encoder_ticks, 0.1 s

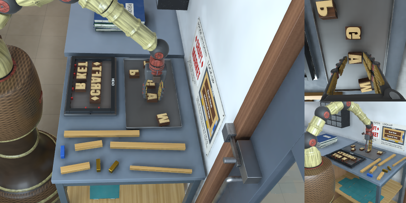R joints 4 39 25 68 0 49 84, 731 -47 40, 0 0 -100, 100 3 0, 57. Torso joints 253. Base. Camera 573 -1047 1197, 10 63 -77, 99 -5 9
2092,2486,2328,2822,2047,2602,3006,57,253,0,0,2048

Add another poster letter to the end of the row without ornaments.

2092,2487,2328,2822,2047,2602,3006,40,253,0,0,2048
